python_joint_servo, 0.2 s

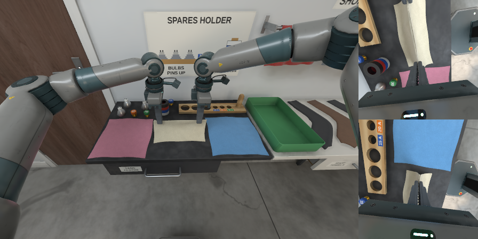R joints 115 21 -121 96 -68 68 -26, 617 -93 887, 0 0 -100, -100 -1 0, 3. L joints 90 26 -84 97 91 -96 -19, 614 93 887, 0 -1 -100, -100 -1 0, 3. Torso joints 594. Base. Head 0 42. Camera 140 0 1326, 74 0 -67, 0 -100 0
right.servo_j([1.999, 0.363, -2.106, 1.678, -1.186, 1.185, -0.446])
right.gripper.move(0.003)
left.servo_j([1.565, 0.456, -1.458, 1.691, 1.581, -1.675, -0.327])
left.gripper.move(0.003)
torso.move(0.594)
base.move(0.000, 0.000, 0.000)
head.move(0.002, 0.734)

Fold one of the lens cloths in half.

right.servo_j([2.010, 0.346, -2.096, 1.596, -1.146, 1.228, -0.510])
right.gripper.move(0.004)
left.servo_j([1.593, 0.434, -1.446, 1.615, 1.596, -1.699, -0.378])
